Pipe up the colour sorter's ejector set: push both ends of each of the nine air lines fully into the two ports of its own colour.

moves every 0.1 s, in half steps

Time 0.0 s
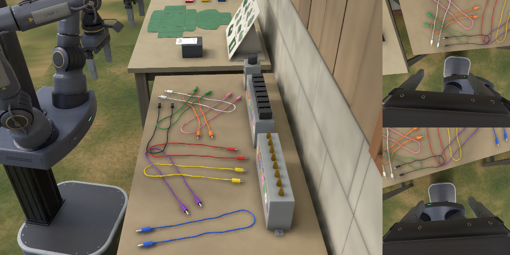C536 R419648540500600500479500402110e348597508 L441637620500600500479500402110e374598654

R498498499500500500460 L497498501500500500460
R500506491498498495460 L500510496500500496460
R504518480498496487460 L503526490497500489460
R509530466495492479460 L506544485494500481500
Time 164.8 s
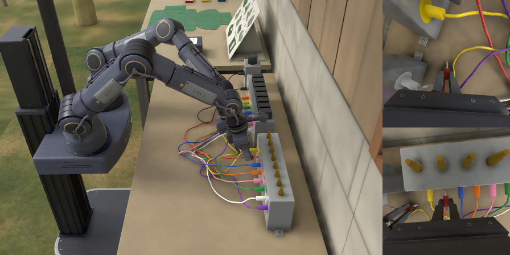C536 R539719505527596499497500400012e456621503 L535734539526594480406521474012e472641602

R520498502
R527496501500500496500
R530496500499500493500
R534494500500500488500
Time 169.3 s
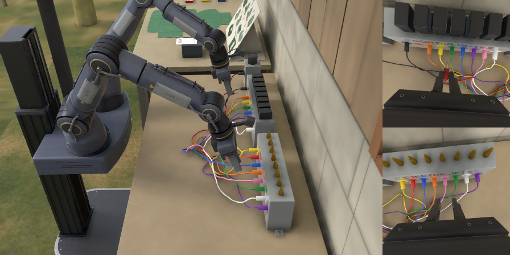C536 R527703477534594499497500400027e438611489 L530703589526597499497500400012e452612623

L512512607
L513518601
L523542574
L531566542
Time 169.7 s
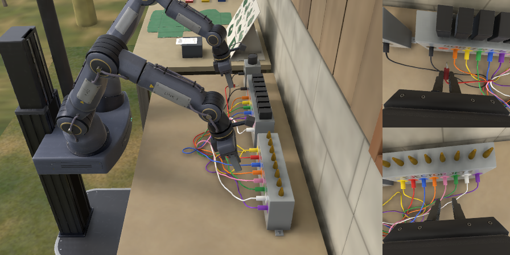C536 R527702477534594499497500400027e438611489 L534709609526597499497500400012e453614632

L527560517
L517538507
L506514501
L500504500
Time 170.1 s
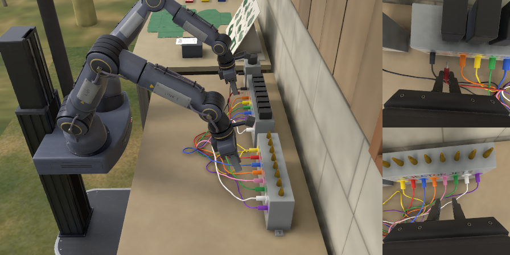C536 R527703477534594499497500400027e438611489 L538718611526597499497500400012e459620632

hold
hold
L511498501
L522498501501500498500
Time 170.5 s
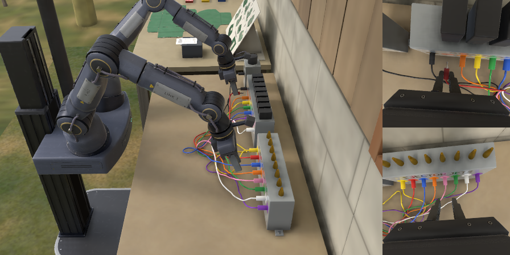C536 R527702477534594499497500400027e438611489 L539718611526596499497500400012e460620632

L525498500
L518498501
L515498502
L518498501
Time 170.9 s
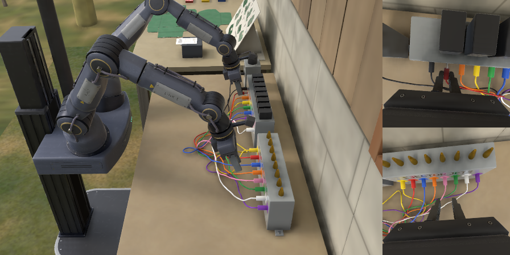C536 R527703477534594499497500400027e438611489 L543718611527596500497500400012e462623631

L525498500500500496500
L530496500499500493500
L535494499499500490500
L544492499499500486500
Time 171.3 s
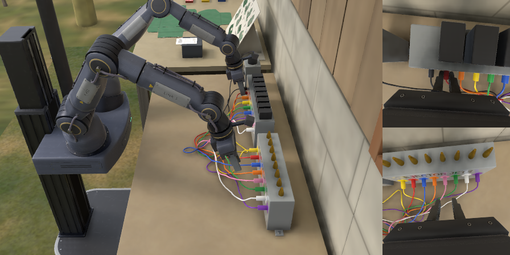C536 R527702477534594499497500400027e438612489 L547718611527596500498500400012e464626630

L537490500
R502500501
L534492500499500486500
L530492500
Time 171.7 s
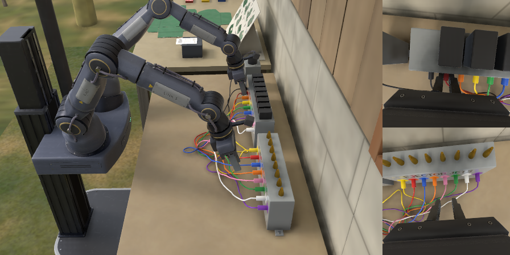C536 R527702477534594499497500400027e439612489 L548718611527596500497501400012e465627630

L511496501499500493500
L492498502498500499500
L488498500500500500500
hold
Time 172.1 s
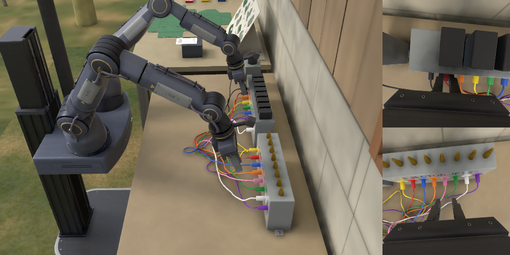C536 R528703477534594499497500400027e439612489 L548718611528596500497500400012e464625630

hold
L491498500499502502500
hold
hold
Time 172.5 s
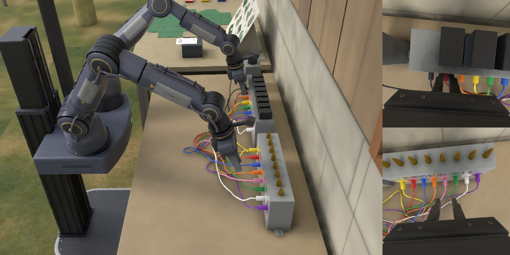C536 R528702477534594499497500400027e438611489 L548718611528596499497500400012e464625630

R477486501 L496498500499500502515
R453470502 L502498501
R427452503
R411444504 L502500501
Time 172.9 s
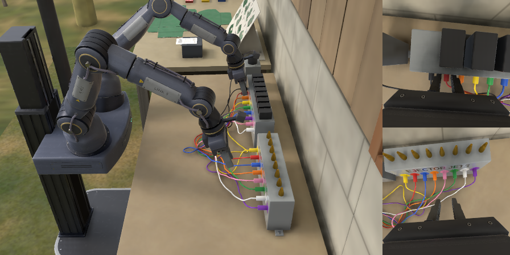C536 R519697477534594499497500400027e429606490 L548718611527596499497500400027e464626630

R404438504
R404440504 L498496499
R423452503 L496482500
R451470503 L488464500
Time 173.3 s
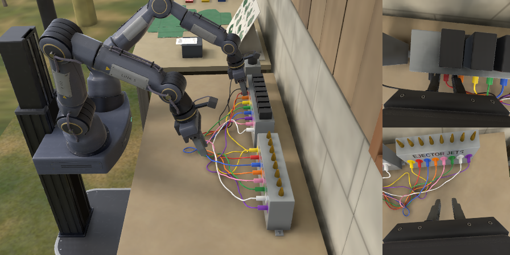C536 R500685478535594498497500400027e409599490 L548717611527596499497500400027e464626630

R477484501 L473442503
R491494500 L456426505
L436428508501500498500e436442524
L420440513500500496500
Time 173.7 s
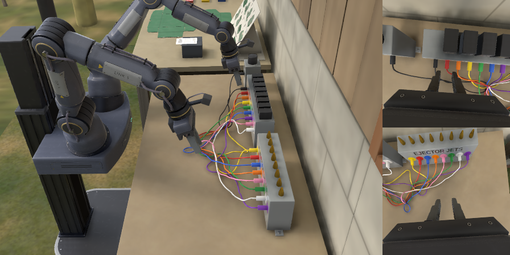C536 R497684477534594499497500400027e405599490 L540704612528596499497500400027e454616633

L412450515500500496500
L410454514500500496500
R499498502 L410454514500500496500
L410454514
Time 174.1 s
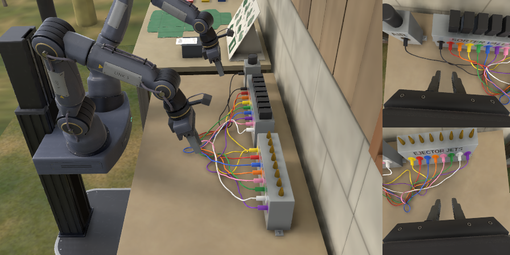C536 R497684477534594499497500400027e406599490 L521694615532595499497500400027e436604639

L410454514499500497500
L414456514499500497500
L431464512
L455476507
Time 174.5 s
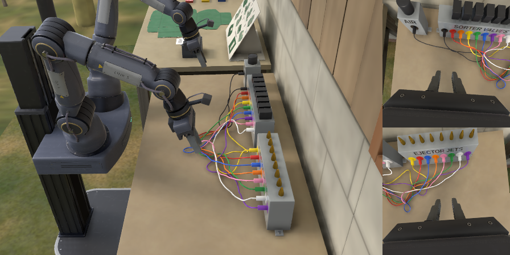C536 R497684478534594499497500400027e406599490 L504685617534594499497500400027e417599644

L477490504
hold
hold
L500498500
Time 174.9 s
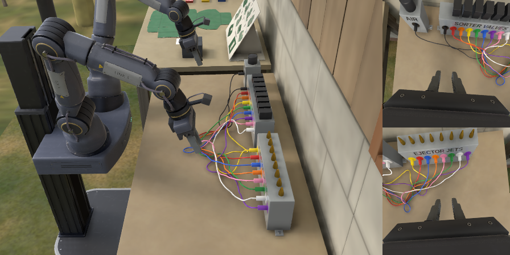C536 R497684478534594499497500400027e406599490 L501684618534594499497500400027e414598645

hold
hold
hold
L498498499
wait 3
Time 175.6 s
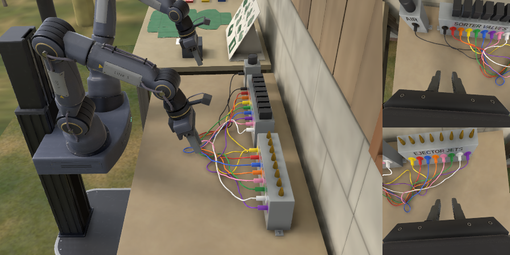C536 R497684478534594499497500400027e406599490 L502683617533594499497500400027e415598645

hold
hold
hold
hold
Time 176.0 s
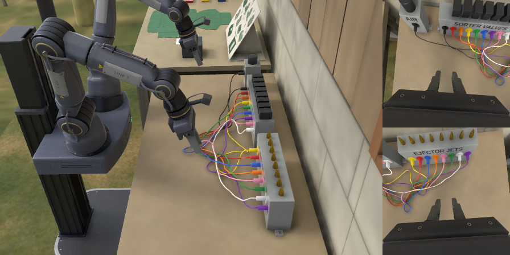C536 R497684478534594499497500400027e406599490 L502683617533594499497500400027e415598645

hold
hold
hold
hold
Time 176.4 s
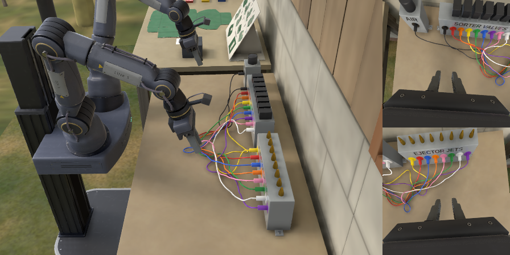C536 R497684478534594499497500400027e406599490 L502683617533594499497500400027e415598645

done
